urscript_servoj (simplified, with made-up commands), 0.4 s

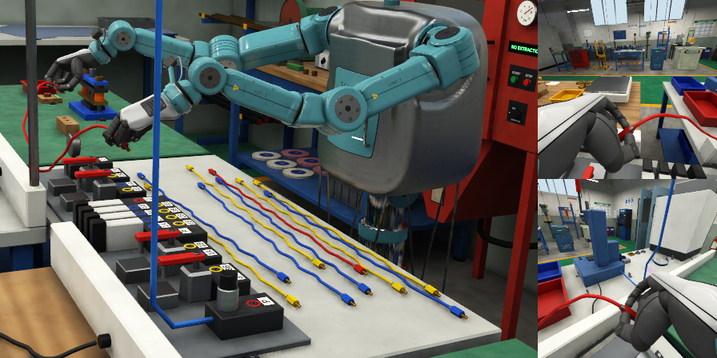R joints 67 32 -22 47 27 -55 63, 726 -462 243, 51 34 -79, 55 -83 0, 2, tips 17 34 106, 19 57 107, 6 45 63. L joints 67 2 -21 50 19 -59 54, 745 113 245, 28 -55 -79, -90 -44 -1, 2, tips 17 -34 106, 19 -57 107, 7 -45 63. Torso joints 385. Base. Camera 1209 1591 633, -46 -84 -28, -89 46 6
right: servoj([1.1616, 0.5637, -0.3784, 0.8156, 0.4708, -0.9644, 1.0967])
right: rq_move(249)
right: set_thumb([0.017, 0.034, 0.106])
right: set_index([0.019, 0.057, 0.107])
right: set_middle([0.006, 0.045, 0.063])
left: servoj([1.1694, 0.0431, -0.3602, 0.8690, 0.3234, -1.0218, 0.9502])
left: rq_move(250)
left: set_thumb([0.017, -0.034, 0.106])
left: set_index([0.019, -0.057, 0.107])
left: set_middle([0.007, -0.045, 0.063])
set_torso([0.385])
set_base([0.000, 0.000, 0.0000])

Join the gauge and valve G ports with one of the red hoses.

right: servoj([1.0052, 0.5615, -0.3151, 0.9094, 0.3459, -0.8163, 1.3669])
right: rq_move(255)
right: set_thumb([0.019, 0.044, 0.102])
right: set_index([0.020, 0.049, 0.103])
left: servoj([1.0918, -0.0459, -0.5666, 0.8914, 0.2001, -0.8411, 1.3592])
left: rq_move(254)
left: set_thumb([0.019, -0.044, 0.101])
left: set_index([0.020, -0.049, 0.103])
set_torso([0.386])
set_base([0.000, 0.000, -0.0001])
